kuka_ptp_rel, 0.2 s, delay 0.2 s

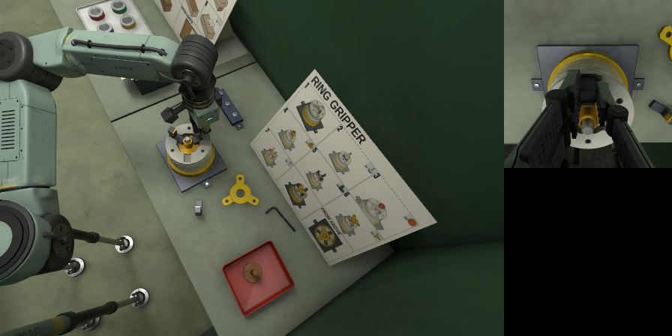R joints -77 104 70 111 -111 -104 -44, 628 140 130, 0 0 -100, 10 -99 0, 15. Torso joints 615. Base. Camera 537 -190 760, 24 27 -93, 90 -42 11

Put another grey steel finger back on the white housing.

GRIP(27.6)
